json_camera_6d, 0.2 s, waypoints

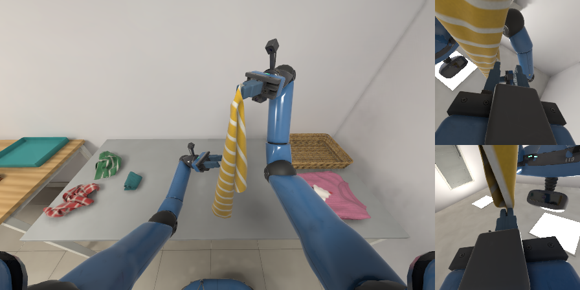R 60 -126 343, -68 43 -60, 73 45 -51, 2. L 5 69 622, 76 -9 -64, 48 -59 65, 30. Base. Head 0 42. Camera 1650, 0 -74 -67
{"right": {"position": [0.060, -0.126, 0.343], "rotation": [-0.053, 0.782, 0.620, 0.730, 0.455, -0.510], "gripper": 0.002}, "left": {"position": [0.005, 0.069, 0.622], "rotation": [0.439, 0.803, 0.402, 0.479, -0.588, 0.651], "gripper": 0.030}, "base": [0.000, 0.000, 0.000], "head": [0.000, 0.734]}

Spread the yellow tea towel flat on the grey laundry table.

{"right": {"position": [0.060, -0.126, 0.342], "rotation": [-0.053, 0.783, 0.620, 0.730, 0.454, -0.510], "gripper": 0.000}, "left": {"position": [0.010, 0.069, 0.623], "rotation": [0.439, 0.804, 0.401, 0.480, -0.587, 0.652], "gripper": 0.030}, "base": [0.000, 0.000, 0.000], "head": [0.000, 0.736]}
